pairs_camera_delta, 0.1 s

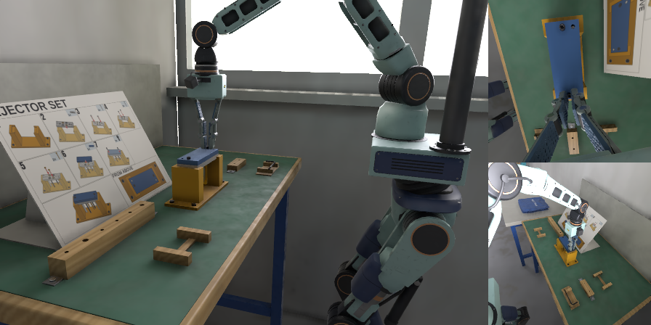R -101 -59 1014, -1 96 27, -99 -5 13, 9. Base. Camera 346, 2 -96 -26

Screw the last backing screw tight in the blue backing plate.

position x=+1 y=+1 z=+1 rotation rx=-0.2 ry=+26.4 rz=+7.8 grip=-8
